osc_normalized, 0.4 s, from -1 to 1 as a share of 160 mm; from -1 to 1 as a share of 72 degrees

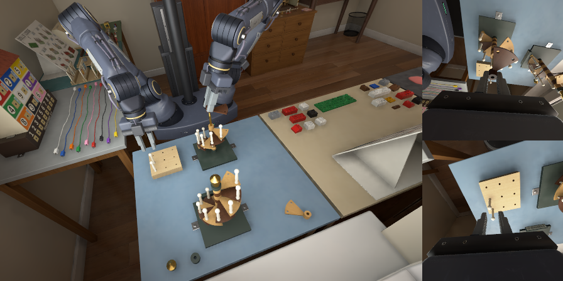R 393 -233 860, 18 -3 -98, 15 99 0, 26. L 411 0 976, 2 -34 -94, 100 8 0, 18. Base. Camera 919 -126 1363, -67 16 -72, 32 94 -9

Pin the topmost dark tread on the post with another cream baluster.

[-0.011, -0.031, -0.073, 0.001, 0.000, -0.010, 0.53, 0.002, 0.003, -0.001, 0.000, 0.000, 0.000, 1.00, 0.000, 0.000, 0.000]
